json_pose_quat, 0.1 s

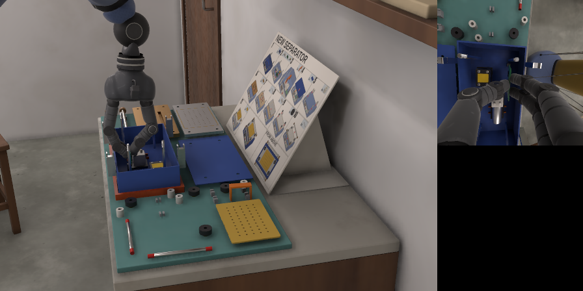R 586 -23 95, -11 -13 -99, -99 -4 11, 0, tips 0 -11 175, 15 8 177, -15 7 178. Base. Camera 580 -1284 650, 15 90 -41, 98 -18 -2
{"arm": {"position": [0.586, -0.023, 0.095], "rotation": [0.086, 0.721, -0.687, 0.007], "gripper": 0.000, "thumb": [0.000, -0.011, 0.175], "index": [0.015, 0.008, 0.177], "middle": [-0.015, 0.007, 0.178]}, "base": [0.000, 0.000, 0.000]}

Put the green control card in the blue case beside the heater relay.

{"arm": {"position": [0.586, -0.023, 0.093], "rotation": [0.086, 0.722, -0.687, 0.007], "thumb": [0.000, 0.008, 0.166], "index": [0.015, -0.007, 0.170], "middle": [-0.015, -0.011, 0.169]}}
